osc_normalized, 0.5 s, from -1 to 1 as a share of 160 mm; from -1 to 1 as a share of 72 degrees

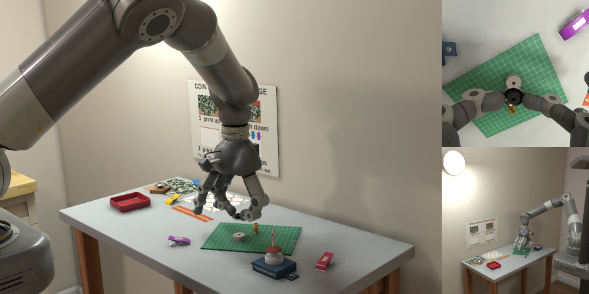R 589 -50 61, -1 3 -100, 0 100 3, 21, tips 0 -25 158, 30 101 173, 0 19 160, -30 100 174. Base. Camera -153 -856 476, 64 73 -23, 74 -67 -6

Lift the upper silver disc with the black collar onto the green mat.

[0.003, 0.003, -0.041, 0.000, 0.000, 0.000, 0.92, 0.000, 0.000, 0.000, 0.000, 0.000, 0.000, 0.000, 0.000, 0.000, 0.000, 0.000, 0.000, 0.000, 0.000, 0.000]
